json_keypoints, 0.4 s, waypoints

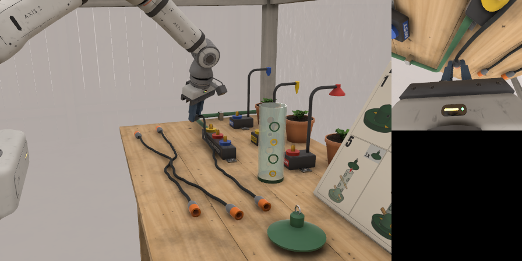R 660 322 52, -4 38 -92, -86 -48 -16, 17. Camera 290 -805 344, 30 91 -28, 95 -32 -2
{"arm": {"points": [665.0, 275.8, 162.6, 676.2, 330.6, 54.8, 644.1, 312.7, 48.8]}}

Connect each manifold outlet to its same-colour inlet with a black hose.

{"arm": {"points": [681.5, 299.6, 182.2, 703.8, 326.4, 66.9, 691.2, 311.5, 62.8]}}
